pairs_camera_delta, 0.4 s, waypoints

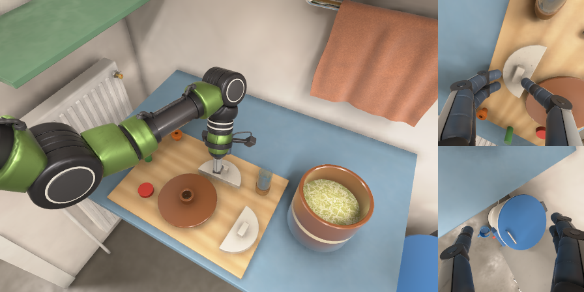R 430 302 514, 18 17 97, 77 -63 -3, 126, tips 0 -75 146, 12 74 147, -12 74 147. L 9 33 762, 6 44 90, -21 88 -42, 33, tips 0 26 145, 12 -24 146, -12 -24 146. Camera 696, -2 -62 -79

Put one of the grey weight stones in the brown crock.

R: position x=+0 y=+0 z=+0 thumb thumb_x=+0 thumb_y=+0 thumb_z=+0 index index_x=+0 index_y=+0 index_z=+0 middle middle_x=+0 middle_y=+0 middle_z=+0 | L: position x=+0 y=+25 z=+19 rotation rx=+0.0 ry=-0.4 rz=-0.4 grip=+1 thumb thumb_x=+0 thumb_y=+0 thumb_z=+0 index index_x=+0 index_y=+0 index_z=+0 middle middle_x=+0 middle_y=+0 middle_z=+0
